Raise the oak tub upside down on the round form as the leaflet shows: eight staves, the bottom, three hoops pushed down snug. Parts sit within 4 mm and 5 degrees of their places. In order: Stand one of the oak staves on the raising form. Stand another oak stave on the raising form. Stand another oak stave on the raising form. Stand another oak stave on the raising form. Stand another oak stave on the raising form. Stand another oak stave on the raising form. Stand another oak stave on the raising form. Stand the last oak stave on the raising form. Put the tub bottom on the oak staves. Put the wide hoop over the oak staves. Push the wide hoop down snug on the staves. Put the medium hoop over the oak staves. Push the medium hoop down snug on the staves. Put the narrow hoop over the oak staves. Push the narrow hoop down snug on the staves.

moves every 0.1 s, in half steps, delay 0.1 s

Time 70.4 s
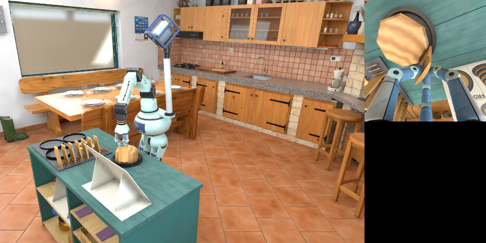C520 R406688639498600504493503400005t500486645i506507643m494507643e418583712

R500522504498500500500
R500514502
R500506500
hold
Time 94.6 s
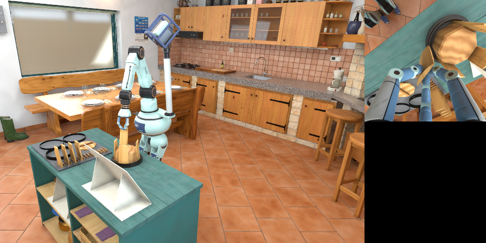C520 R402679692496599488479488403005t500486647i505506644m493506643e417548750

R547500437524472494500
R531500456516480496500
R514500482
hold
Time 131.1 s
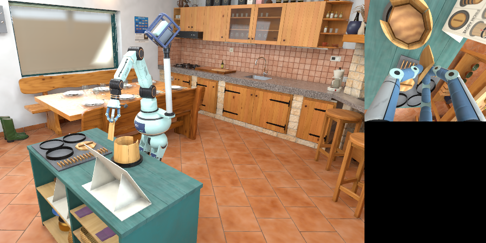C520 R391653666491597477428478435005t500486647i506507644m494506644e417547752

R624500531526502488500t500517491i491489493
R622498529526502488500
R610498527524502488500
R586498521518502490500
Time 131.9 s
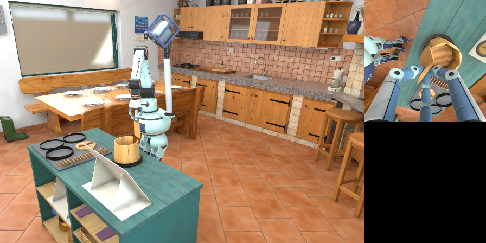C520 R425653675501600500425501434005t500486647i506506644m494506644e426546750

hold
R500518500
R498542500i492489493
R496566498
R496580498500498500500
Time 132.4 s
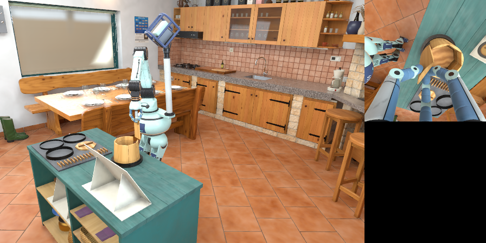C520 R425660675501600500425501434005t500486647i506506644m494506644e425549746

R496590500
R496584498
R494568496500500498500t500517490i493488493m508489493
R492552496
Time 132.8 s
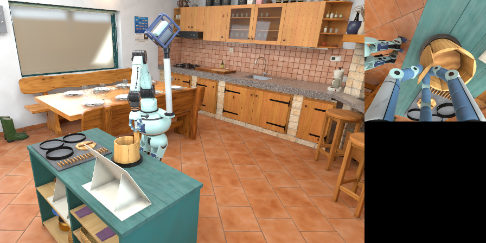C520 R424676675502600501426502433005t500486647i506506644m494506644e424554738

R492540496
R494534496500500498500
R496528496
R498524496
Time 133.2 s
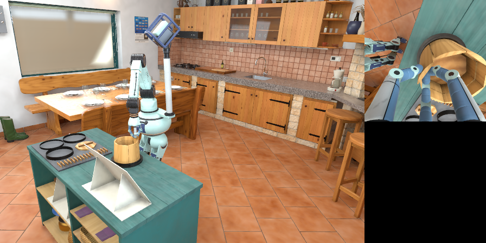C520 R422687674503600502426504433005t500486647i506506644m494506644e423560730

R498518498500498500500t500518490i493488494m507488494
R498512500
R500506500
R500504500
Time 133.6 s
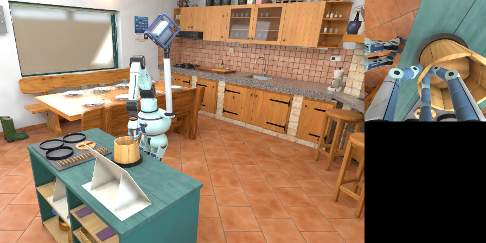C520 R422691673503600502427504432005t500486647i506506644m494506644e422562728

hold
hold
R500500500
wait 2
Rt500519489i494488494m506488494
Rt500516491i495490495m505490495
Rt500507497i498496498m502496498
Rt500499500i501500500m499500500
Rt500497500i502501500m498501500
Rt500496499i504502500m496502500
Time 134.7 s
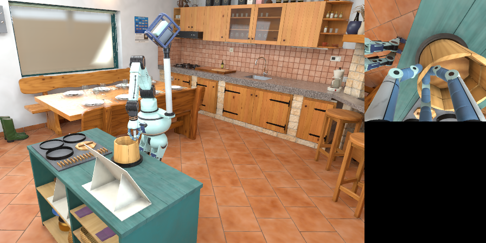C520 R422691673503600502427504432008t500483647i507507644m493506644e422562728

hold
Rt500498500
Ri504501501m496501501
Rt500497500i507503502m493503502
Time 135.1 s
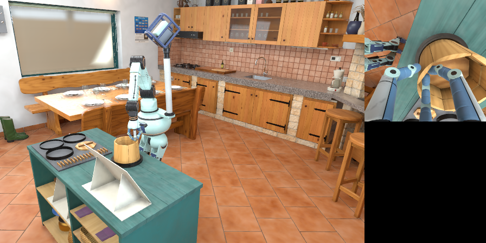C520 R422691673503600502427504432015t500480647i511508644m489508644e422562728

R500492500t500496500i509503502m491504502
R500482502
R496468502500504500500
R488454502498508500500t500497500i504502500m496502500
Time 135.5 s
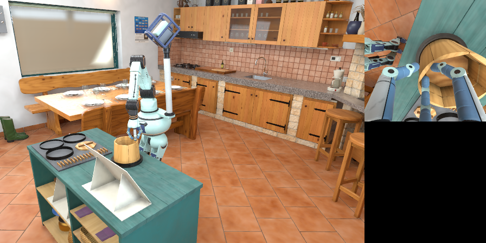C520 R421687674503600502426504433029t500477647i519511646m481512646e422560731

R466454508490518504500t500495500i505503500m495502500
R440466513480532506500
R418478519474544506500
R404488521470552506500
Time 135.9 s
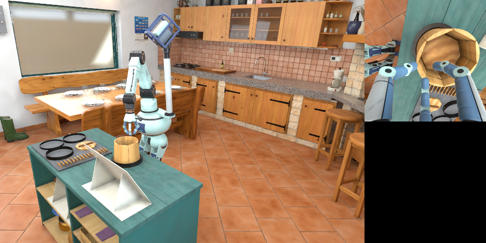C520 R409679676499599488413493452039t500472647i524514646m476514646e419552741

R398502521470554504500
R398516521474554502500
R398536519484554498500
R398554519490554494500
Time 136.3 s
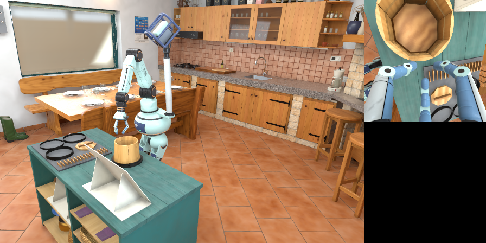C520 R389681679491596472402488488040t500472647i524514646m476514646e413551746

R396566517494556494500
R396572517496556494500
R396570519496554494500
R394566519494554494500
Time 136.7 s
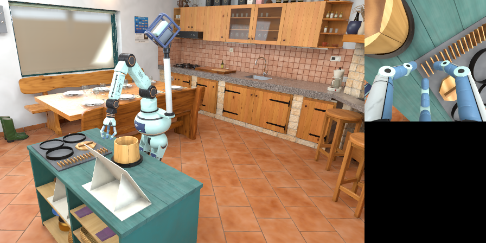C520 R364697684485595474406495534040t500472647i524514646m476514646e397562738

R394558521494554494500
R396546519494550496500
R416532515496538498500
R442520511496526498500
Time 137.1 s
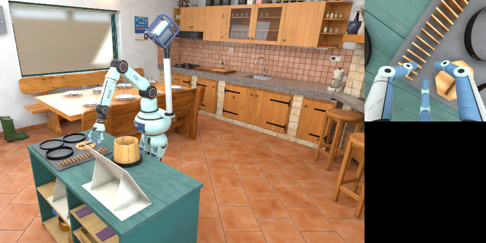C520 R342707687480595476424500565040t500472647i524514646m476514646e384572736

R470510508498514500500
hold
R498502502
R498502500500500500500
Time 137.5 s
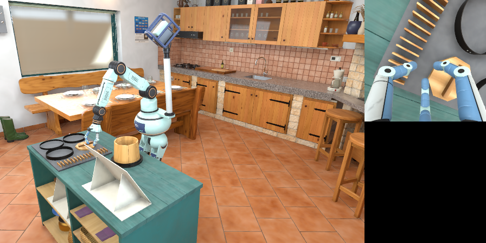C520 R338708688479595476428501570040t500472647i524514646m476514646e382574736

hold
R500500500
hold
B500497500
B500491500
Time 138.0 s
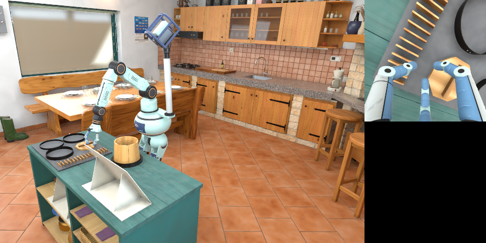C520 R338708688479595476429501570040t500472647i524514646m476514646e382574737

B500483500
B500477499
B499472499
B499469499
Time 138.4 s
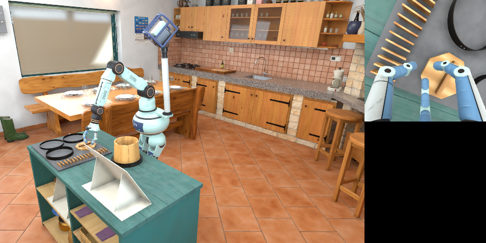C520 R331708696479595477429501570040t500472647i524514646m476514646e375574743

B500468500
B500469500
B500472499
B500477499
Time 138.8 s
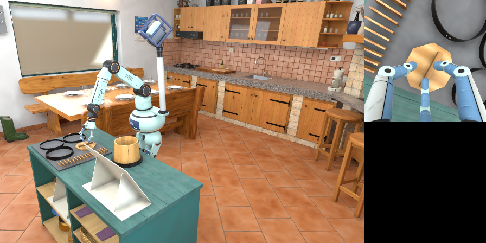C520 R321708705479595476429501570040t500472647i524514646m476514646e365574753

B500483500
B500490500
hold
hold
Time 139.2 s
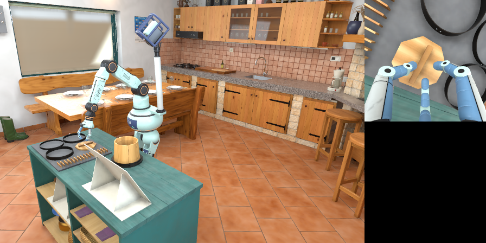C520 R317708709479595476429501570040t500472647i524514646m476514646e362574757

hold
hold
hold
hold
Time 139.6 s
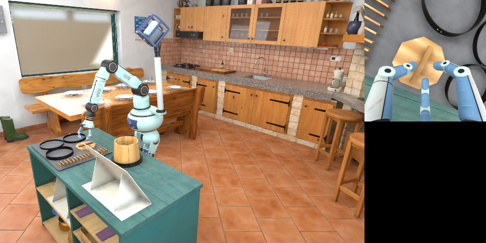C520 R318708709479595476429501570040t500472647i524514646m476514646e362574757

hold
R500506498504500496500
R498514498508500492500
R496522494514500488500
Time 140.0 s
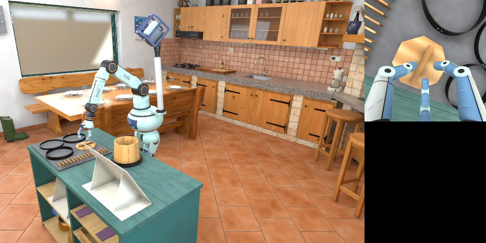C520 R318709709481596479429501570040t500472647i524514646m476514646e361575756

R496528494518500482500t500506500i496497500m505497500
R498532494520500480500t500512500i490494500m510494500
R498530496520500482500t500512500m510494500
R500522496516500486500t500512500i490494500m511494500
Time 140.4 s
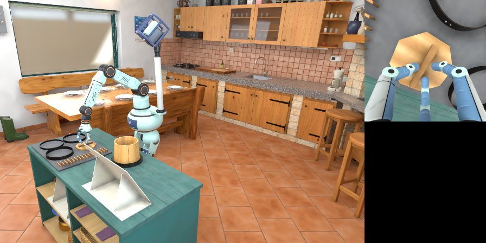C520 R318716708495600494429500570023t500481647i517510647m483510647e357585751

R500514498512500490500t500503498i497498498m503498498
R500508500t500510494i490492493m510492493
R500506500502500498500t500517489i483487487m516487486
Rt500519489i482486487m518486486
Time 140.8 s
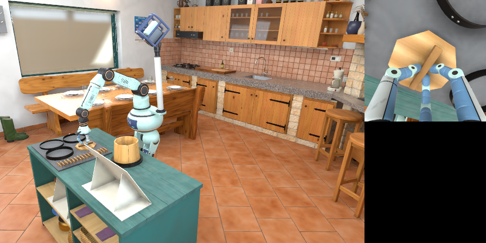C520 R318718708499600500429500570014t500482646i510509644m490509644e356589750

Rt500520490i486486490m514486490
Rt500519491i492486493m509486493
Ri492485493m508485493
Rt500519490i493485492
Ri493485492m507484492
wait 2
R502490500t500520489i494484493m506484493
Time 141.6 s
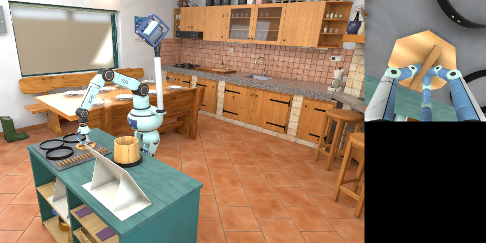C520 R318718708500600500429500570010t500482646i507508643m493508643e356589750

R504476498
R516454492496500502500t500521489i495484493m505484494
R530436484492500504500
R550422477488500504500i496485494m503484494
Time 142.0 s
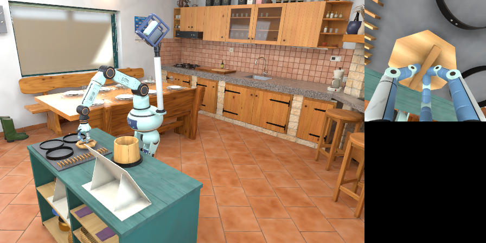C520 R321709706498600497429501570010t500481647i507507643m494507643e360581752

R566414469484502504500
R572416465484502504500t500523488i497485494m502484494
R574420465484502504500
R578428461482502504500
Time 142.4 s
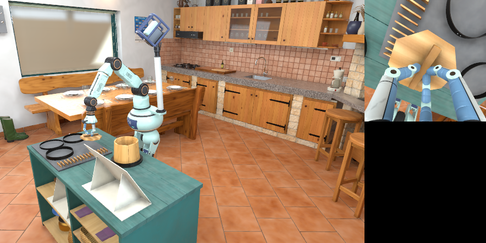C520 R334693699495599486430506571010t500481647i507507643m493507643e370569756

R587436457482502506500i498484494m501484494
R593446455484502506500
R599452453484502504500
R599466451488502502500
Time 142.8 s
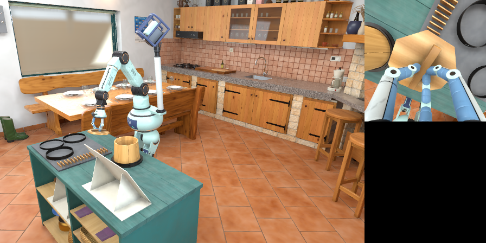C520 R354679689490596473430512571010t500481647i508507643m493507643e384557760

R603476449
R603488449
R603494447502502500500t500524486m500484495
R605498445506502500500
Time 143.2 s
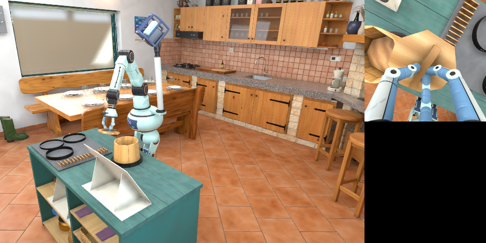C520 R379675677488595470431514571010t500481647i507507643m493507643e397555757

R607500445506502498500
R601500447506502498500
R593500453504502498500
R570498465502502498500
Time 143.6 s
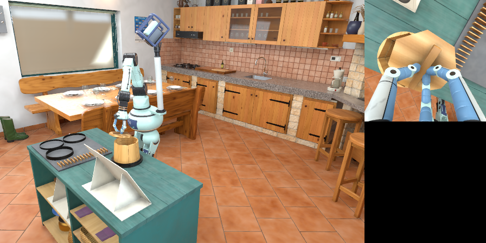C520 R402675665489596475433511573010t500481646i507507643m493507643e407561749

R546498477
R520500490502500500500
R504500498500500500500
Ri499484495
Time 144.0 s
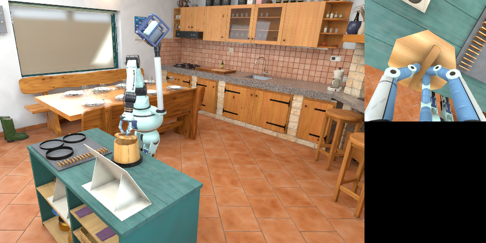C520 R408675662488596476433510574010t500481646i507507643m493507643e410563747

R500498500
R500500500500500498500
R496512498504500492500
R494526498510498488500
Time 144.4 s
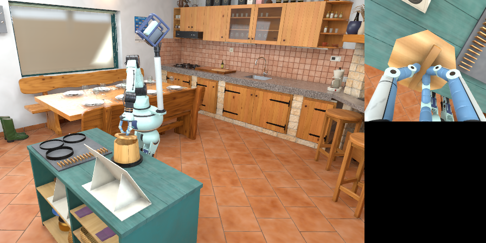C520 R408676662491597477433511574010t500481646i508507643m493507643e409564746

R494528496512498490500
R496522498512500492500
R500514502510500494500
R502508504506500496500
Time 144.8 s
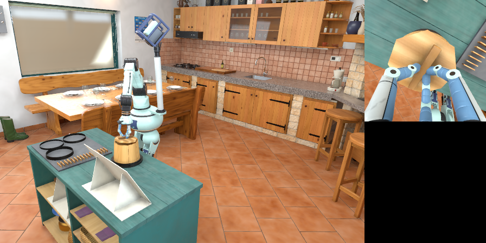C520 R407681662497599485433509574010t500481646i508507643m493507643e408568742

R502504504506500498500
R500504502506500498500
R498512498508500496500
R498518496510500494500
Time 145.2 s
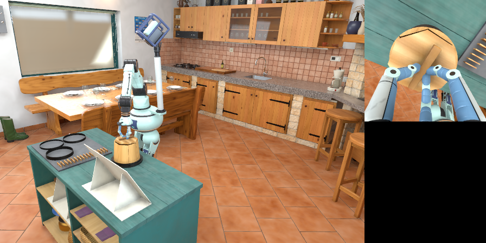C520 R407683662499600491433506574010t500481646i508507643m493507643e407571739

R498522494508500496500
R498524494506500496500
R498522498
R500520500
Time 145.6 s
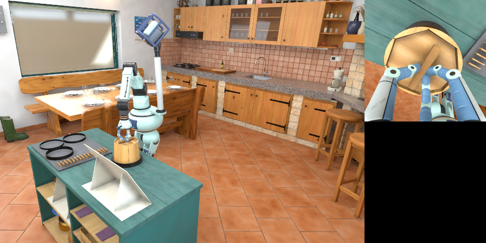C520 R407689662502600496434504575010t500481646i508507643m493507643e406576735

R500512500
hold
hold
R500500500
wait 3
Rt500516492i497495497m502495498
Rt500503499i500498500m500498500
Rt500498500i502501500m498501500
Rt500496500i504501500m496501500
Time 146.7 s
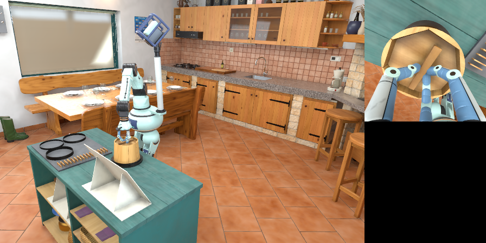C520 R407689662502600496434505575012t500480647i508508643m493508643e406577735

Rt500497500
hold
hold
Rt500501500
